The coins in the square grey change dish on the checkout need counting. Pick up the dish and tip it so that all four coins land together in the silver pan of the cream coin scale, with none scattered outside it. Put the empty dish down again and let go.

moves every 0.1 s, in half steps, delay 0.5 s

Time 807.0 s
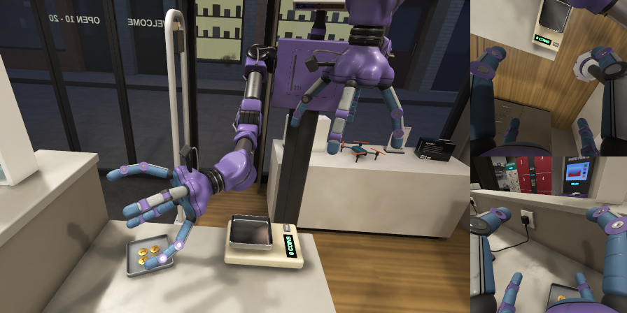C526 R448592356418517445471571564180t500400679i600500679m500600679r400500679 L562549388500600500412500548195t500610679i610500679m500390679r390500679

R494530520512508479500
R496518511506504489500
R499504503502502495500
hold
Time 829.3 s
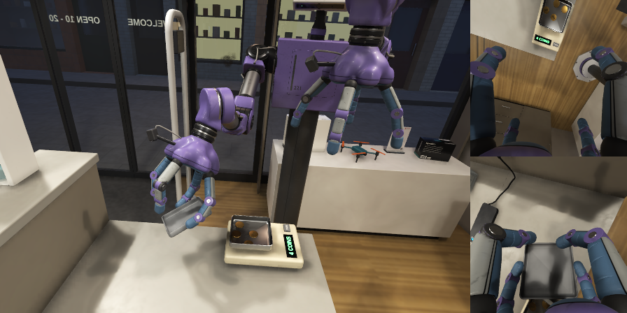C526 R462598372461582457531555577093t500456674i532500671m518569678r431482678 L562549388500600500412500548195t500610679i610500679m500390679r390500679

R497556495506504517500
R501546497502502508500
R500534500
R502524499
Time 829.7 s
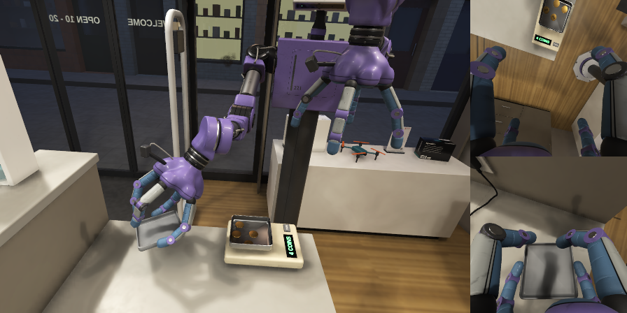C526 R448608371438572467521555581093t500456674i532500671m518569678r431482678 L562549388500600500412500548195t500610679i610500679m500390679r390500679

R500518500
R502510499
R500506500
hold
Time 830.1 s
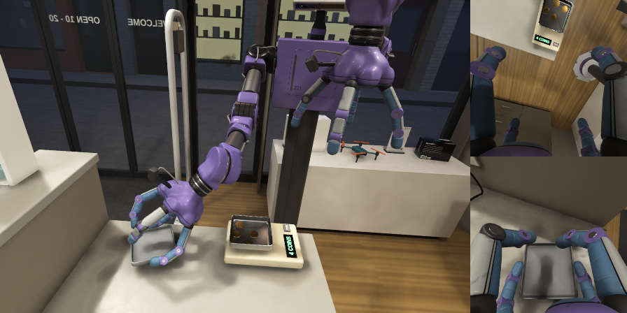C526 R446620370428564473517554583093t500456674i532500671m518569678r431482678 L562549388500600500412500548195t500610679i610500679m500390679r390500679

hold
hold
hold
hold
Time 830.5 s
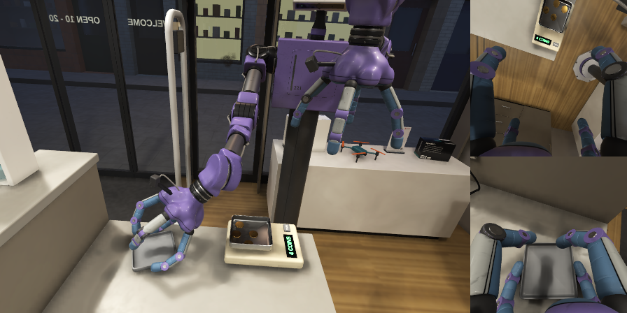C526 R446624370428563472516554582093t500456674i532500671m518569678r431482678 L562549388500600500412500548195t500610679i610500679m500390679r390500679

R495494498i501500500m485473496r527515496
R489486496t500494502i510500504m485479498r522515498
R489484496t500481504i528500507m485492500r508515500
R492486497t500482504i529500507m485493501r507515501
R492488497t500476503i533500504m485504501r496515501
R492488497t500491501i515500501m485495501r505515501
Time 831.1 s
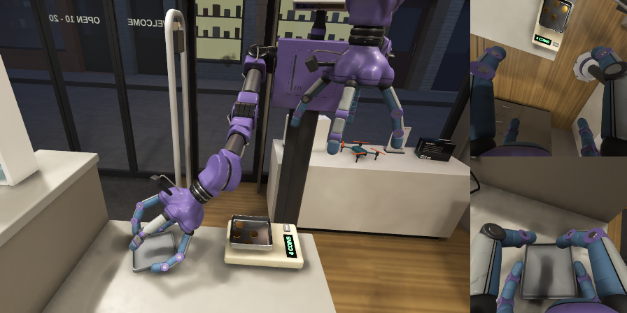C526 R446624370428564472516554582093t500456674i532500671m518569678r431482678 L562549388500600500412500548195t500610679i610500679m500390679r390500679

R492492497t500484500i518500500m486504500r496514500
R495492498t500492500i509500500m486499500r501514500
R495494498t500484500i516500500m485509500r491515500
R497494497t500494500i507500500m488502500r498512500
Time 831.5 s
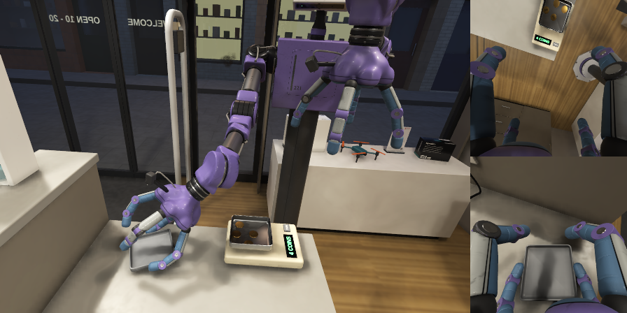C526 R444621369428563472516554582116t500438678i558500679m514574678r426486678 L562549388500600500412500548195t500610679i610500679m500390679r390500679

R495494498t500486500i514500500m490509500r490510500
R496494500t500495500i506500500m493502500r497507500
R495494498t500487500i514500500m495512500r488505500
R497492497t500497500i504500499m496504500r496504500
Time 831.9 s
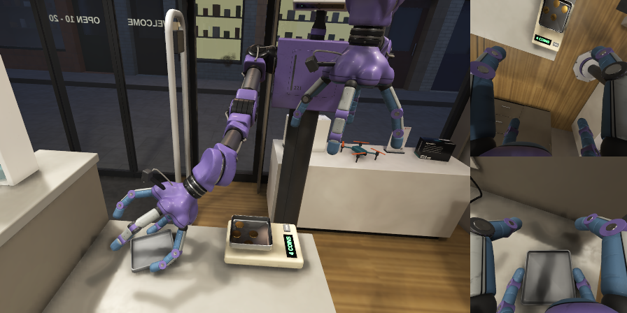C526 R442619369428563472516554582144t500422679i578500679m503585678r415497678 L562549388500600500412500548195t500610679i610500679m500390679r390500679

R499484498t500491500i511500499m497512499r488503499
R502474504t500493499m502509499r490502498
R506458508t500494500m507503500r496493500
R510448513m508497501r503492501
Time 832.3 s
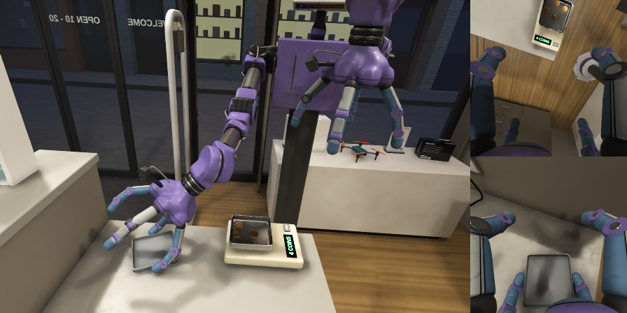C526 R441617368428564472516554582166t500409679i590500680m494595678r405505678 L562549388500600500412500548195t500610679i610500679m500390679r390500679

R516440521
R522440529r503497501
R522450529m501499500
R518464525
